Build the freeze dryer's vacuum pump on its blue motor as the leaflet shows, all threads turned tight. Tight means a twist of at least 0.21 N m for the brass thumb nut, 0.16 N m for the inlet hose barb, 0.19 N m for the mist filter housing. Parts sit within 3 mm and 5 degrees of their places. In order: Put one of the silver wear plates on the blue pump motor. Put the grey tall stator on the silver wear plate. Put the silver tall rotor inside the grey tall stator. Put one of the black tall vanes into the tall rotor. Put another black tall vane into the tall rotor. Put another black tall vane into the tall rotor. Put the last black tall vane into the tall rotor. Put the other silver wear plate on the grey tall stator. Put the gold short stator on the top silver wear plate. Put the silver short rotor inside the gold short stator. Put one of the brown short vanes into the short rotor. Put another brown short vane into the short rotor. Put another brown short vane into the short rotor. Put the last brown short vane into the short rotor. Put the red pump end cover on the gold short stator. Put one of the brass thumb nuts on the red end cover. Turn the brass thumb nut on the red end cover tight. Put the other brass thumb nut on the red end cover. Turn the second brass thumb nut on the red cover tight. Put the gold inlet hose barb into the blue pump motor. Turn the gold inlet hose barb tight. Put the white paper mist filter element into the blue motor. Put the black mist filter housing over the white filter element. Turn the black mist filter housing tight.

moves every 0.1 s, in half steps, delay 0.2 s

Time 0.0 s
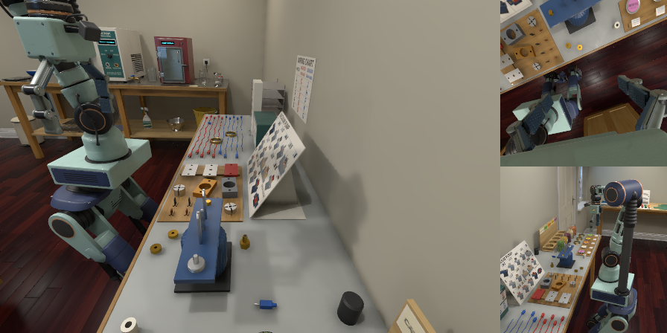C528 R416539368500600500490500400138e352471428

hold
B499498501
B497495502
B494489504
B490484507
B487478509
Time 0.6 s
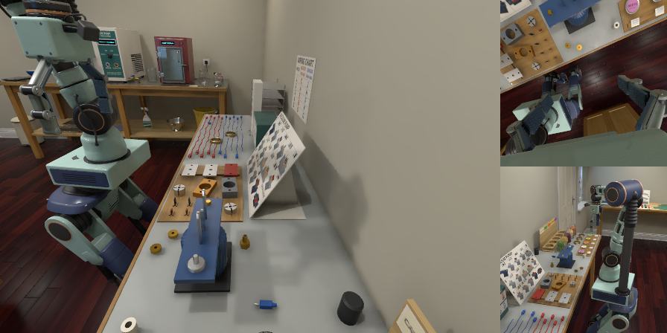C528 R416539367500600500491500400138e352471427

B485474511
B484471512
B482468513
B480465514
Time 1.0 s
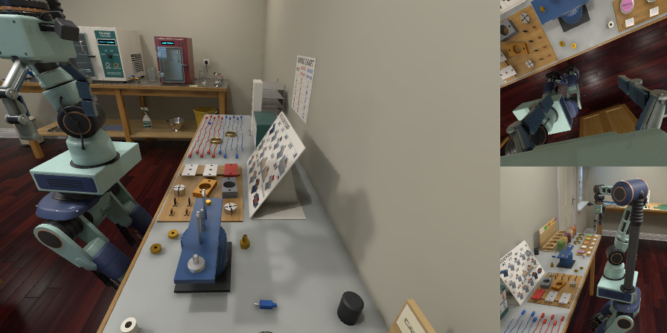C528 R411539359500600500494500400138e346471418

B479464515
B480464515
B480464514
B480465514
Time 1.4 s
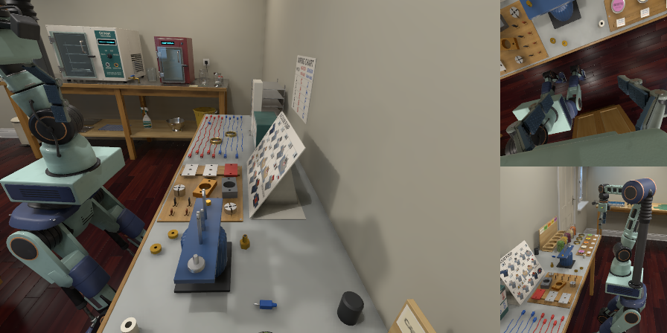C528 R404539346500600500498500400138e337471403

B482468514
B484472512
B486475510
B488479509
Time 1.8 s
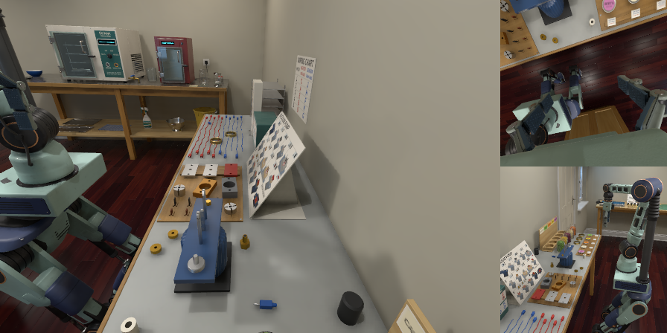C528 R399539334500600500502500400138e329471387

B491484507
B494489504
B497495502
hold
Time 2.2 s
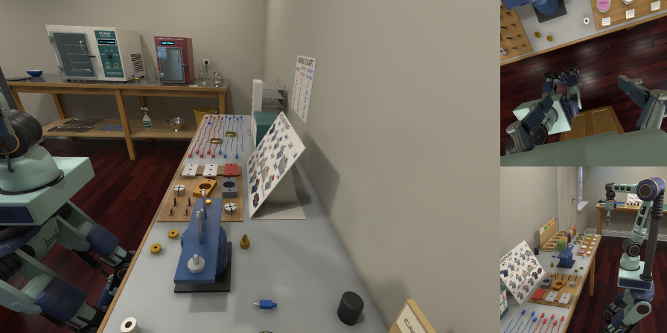C528 R396539326500600500505500400138e324471377

hold
hold
hold
hold
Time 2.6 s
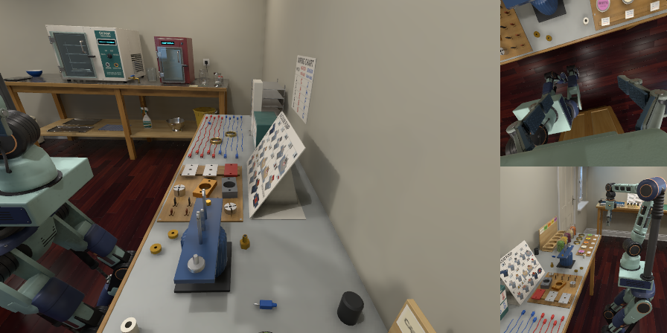C528 R396539326500600500505500400138e323471376

R507498502
R521496506496500499500
R540494513492500500500
R561490523489502499500
R581490534487502498500
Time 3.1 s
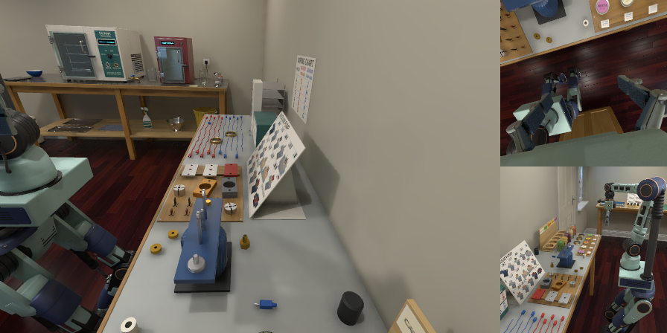C528 R398539327500600498505498400138e325471376

R598494545485500498500
R613498561484498496500
R629506580486498494500
R635518599485498492500
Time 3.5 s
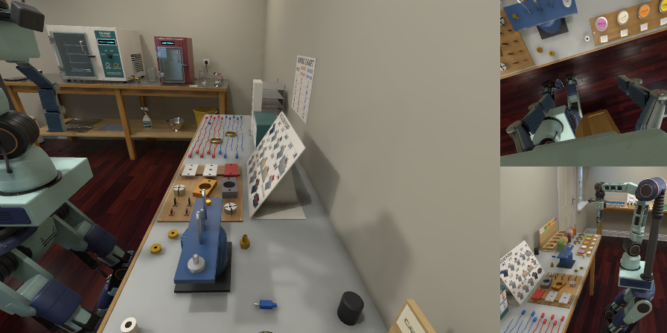C528 R417537335500599488504488401138e335468381

R637534619487496491500
R638552644491494490500
R629568659495494491500e585516553
R615586678499494490500
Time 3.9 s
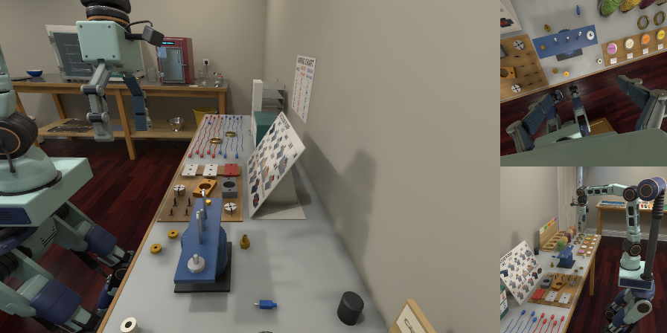C528 R446543359505597477505477403138e355468391

R594600684504494493500
R573614697509494495500e578540564
R549622699513496496500e570544558
R525626691516498497500e561546556
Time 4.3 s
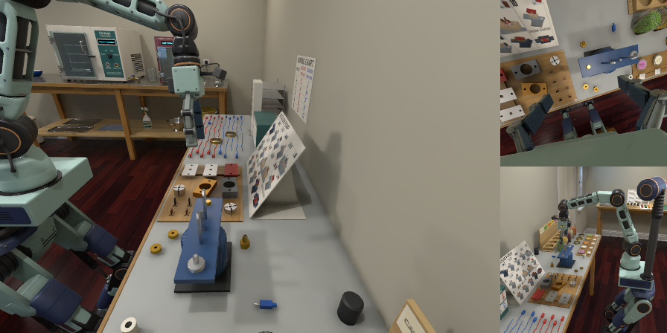C528 R469562398510597477508476403138e375473405

R502624684517498501500e554548554
R485618668516500504500e549548550
R472610653516502505500e541546544
R465596632517504507500e535542537
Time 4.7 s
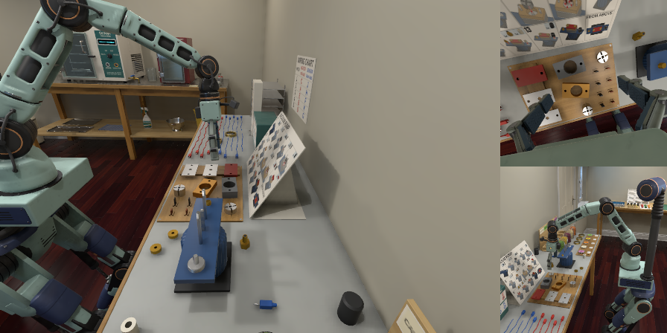C528 R472590439508599487509486401138e390484418

R461582612517504507500e526538532
R466564586512504507500e520530523
R469546564509504503500e513522515
R479530542507502502500
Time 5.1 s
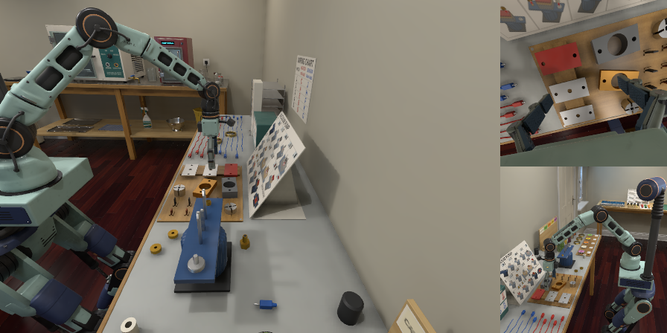C528 R464610466502600496506496400138e398495428

R489514520
R497502505502500501500
hold
hold
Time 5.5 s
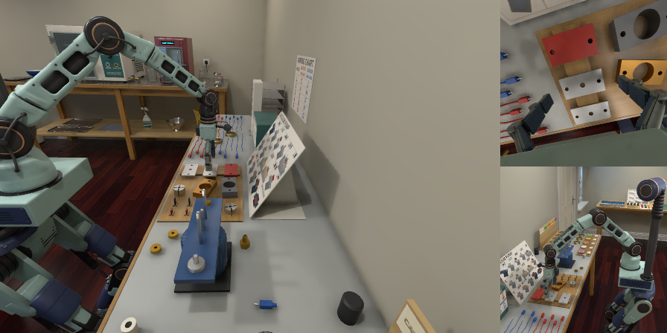C528 R461616474500600500504499400138e400499431

R500500500
R500504500500500500476
R499510502
R497520503
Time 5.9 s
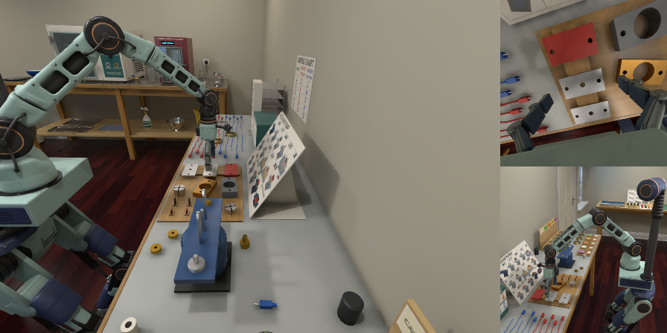C528 R461616474500600500504500400138e400499431

R497528503
R499526502
R499520502
R498514501
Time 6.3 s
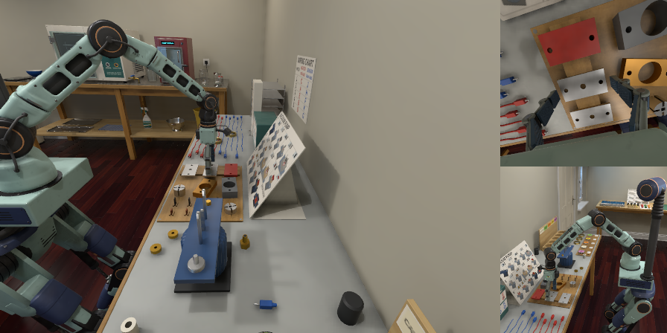C528 R460620475500600500504500400114e401500432

hold
R502500499502500501486
hold
R500500500500500500500
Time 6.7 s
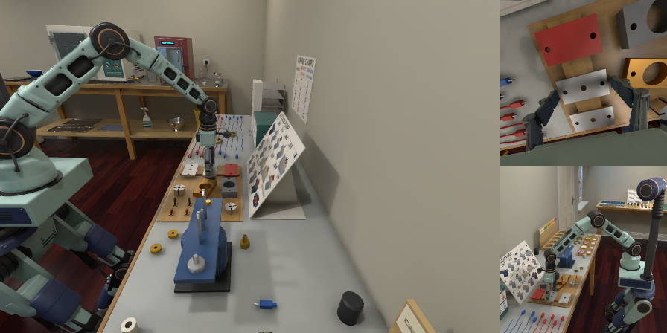C528 R460623475499600500504500400114e402502433

hold
hold
hold
R500496500500500500494
R500484500
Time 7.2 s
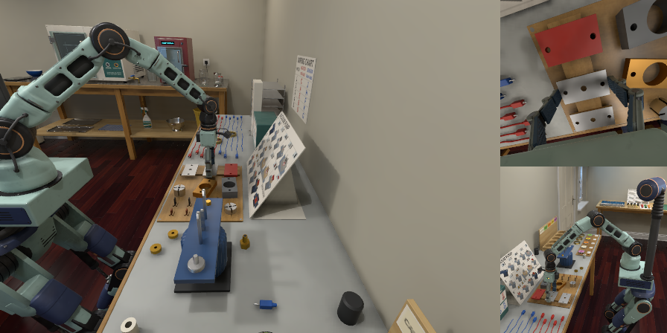C528 R460623475499600501504501400104e403502432

R501460498
R503432495
R504416478
R508414451
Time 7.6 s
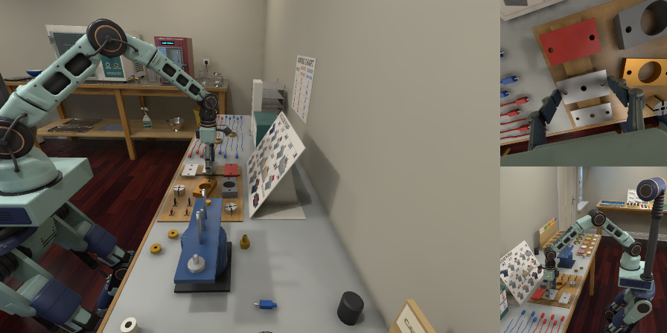C528 R460617475499600501504501400104e401500431

R514422423
R517430405
R518438396
R516440397
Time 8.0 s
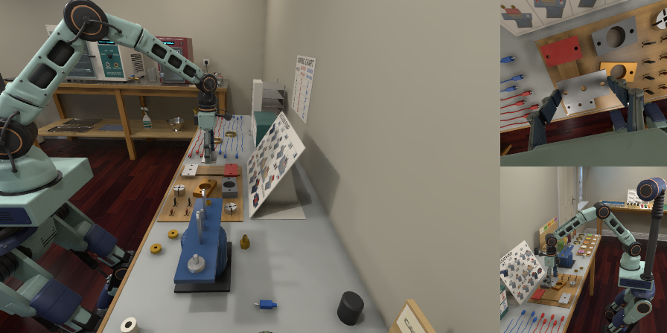C528 R462599462500600501504501400104e396491423

R518440394498500501500
R516442397
R518440396
R518440396
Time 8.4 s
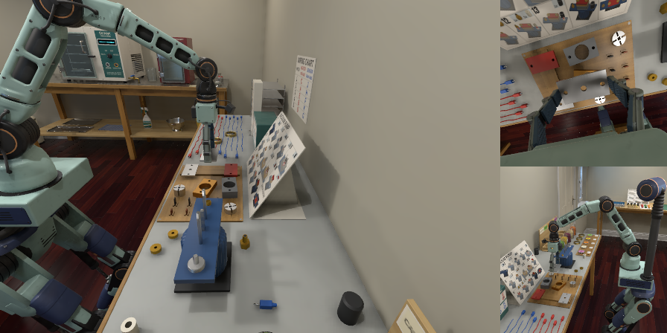C528 R467586439499600501505501400104e392483411

R518440396
R518440394
R518442396
R519446392
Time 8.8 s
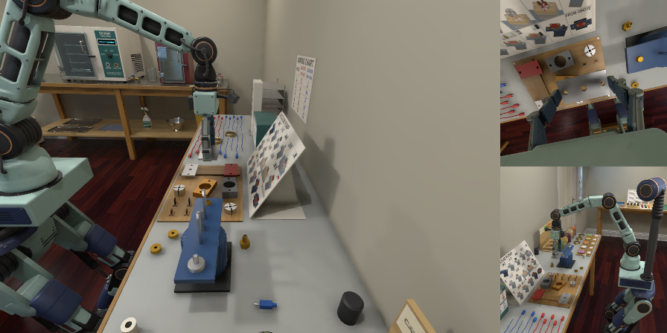C528 R471573416499600501505501400104e388479402

R518454390
R520462387
R520470383
R522478382
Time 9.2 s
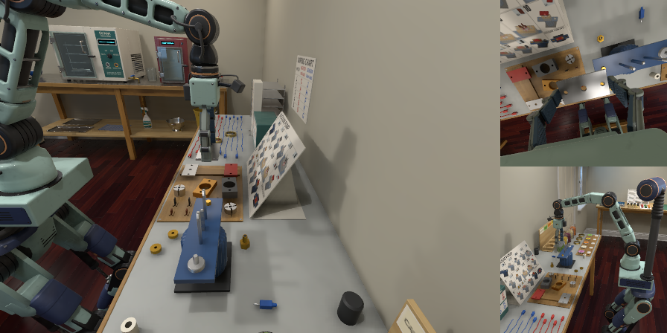C528 R475562393499600501505501400104e389479394

R524486386
R520494389498500499500
R517502407
R514512429
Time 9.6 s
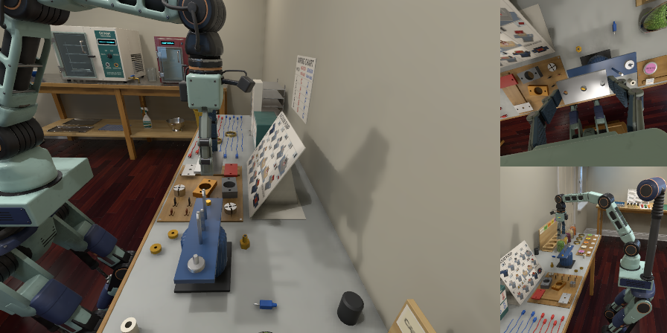C528 R480558367499600501505501400104e395483386

R509522455
R504524478
R500516494
hold
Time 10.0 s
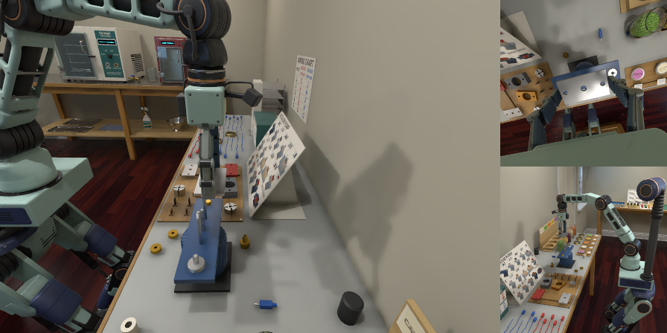C528 R483562353499600501505501400104e400488379

hold
hold
hold
R490506501
R480512502
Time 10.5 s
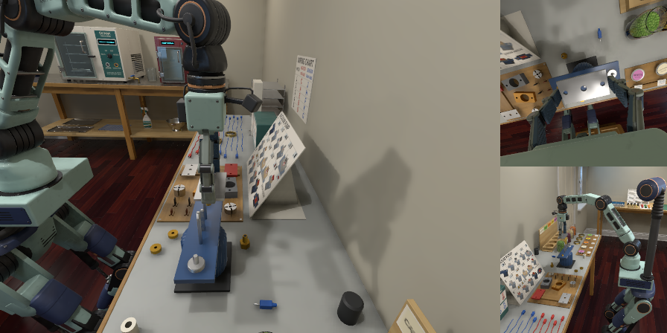C528 R483564353500600500505500400104e400488379

R471522503
R467528502
R475526501
R490518501
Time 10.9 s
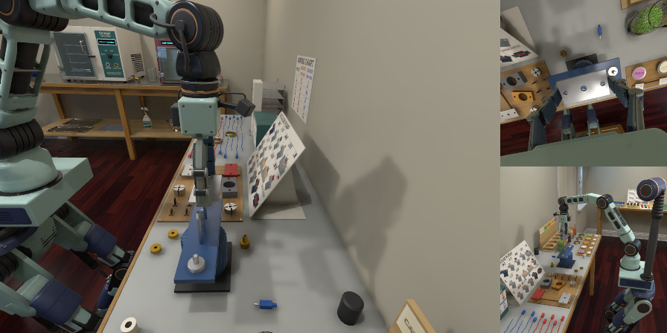C528 R480567353500600500505500400104e397485380

R498510501
hold
R500498500
hold
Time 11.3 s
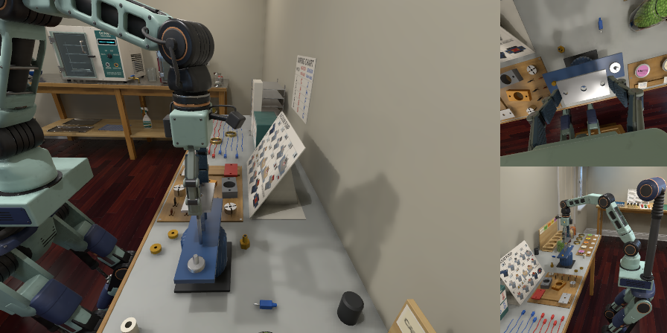C528 R476571353500600500505500400104e395484380

hold
R500502500
R502506501
R502508501
R500508500
R498508501
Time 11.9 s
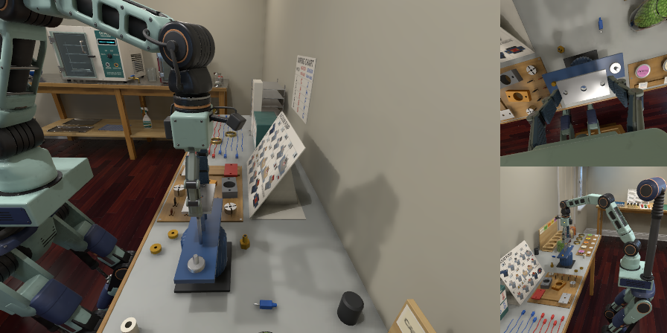C528 R477572353500600500505500400104e395484380

R498510501
R500510500
R500508500
R500508500
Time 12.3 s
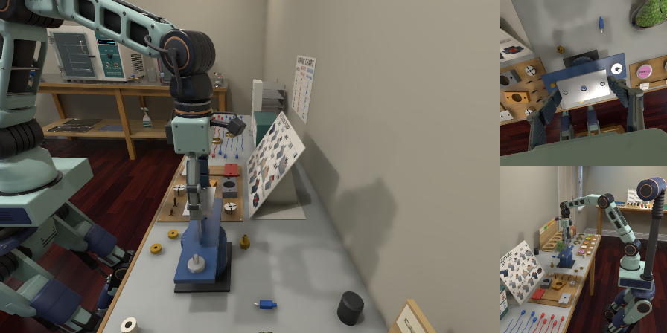C528 R477575354500600500505500400104e396484380

R500508500
R500508500
R498508501
hold
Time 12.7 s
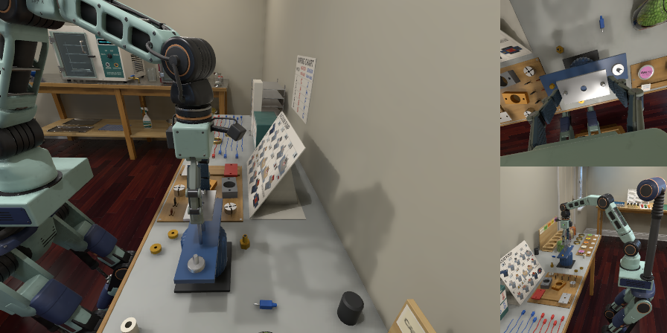C528 R477577354500600500505500400104e396485380

hold
hold
R500508500
R500520500
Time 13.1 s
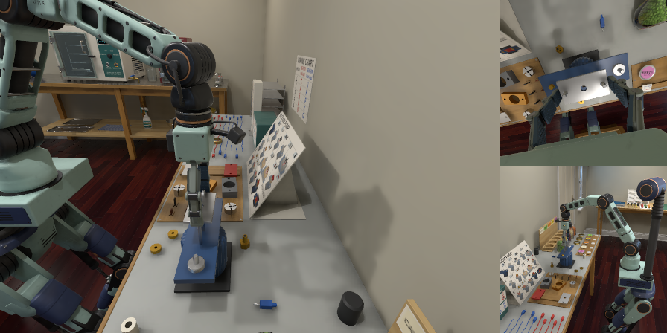C528 R477578354500600500505500400104e397485380

R500534500
R500542500
R499548498
R499546498500502500500
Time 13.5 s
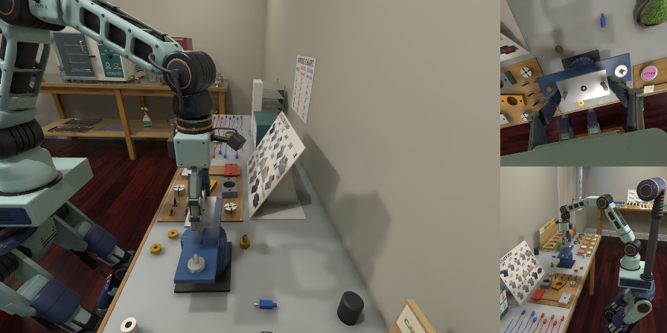C528 R477583354499600500505500400104e398486380

R498542501
R501534502500500500500
R500524500
R498514501
